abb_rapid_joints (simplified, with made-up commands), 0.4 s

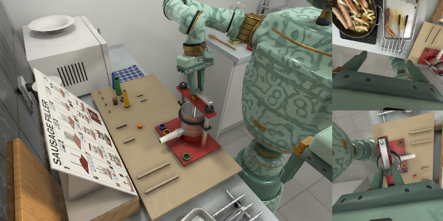R joints 110 45 -88 119 -102 102 -49, 373 -127 300, -1 21 -98, 100 6 0, 25. L joints 136 46 -115 81 163 -128 77, 477 325 412, 0 0 -100, 0 -100 0, 110. Torso joints 417. Base. Camera 741 336 730, -35 -65 -67, -88 48 -1
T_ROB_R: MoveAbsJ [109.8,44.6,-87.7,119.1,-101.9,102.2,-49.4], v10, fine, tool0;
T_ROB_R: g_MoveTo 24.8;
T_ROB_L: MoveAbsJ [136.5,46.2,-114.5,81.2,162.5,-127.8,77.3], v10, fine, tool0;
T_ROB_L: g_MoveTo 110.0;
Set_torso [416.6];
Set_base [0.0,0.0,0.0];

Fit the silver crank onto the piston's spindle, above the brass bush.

T_ROB_R: MoveAbsJ [108.7,44.7,-88.1,119.6,-102.6,101.2,-48.8], v30, fine, tool0;
T_ROB_R: g_MoveTo 1.4;
Set_base [0.0,0.1,0.0];
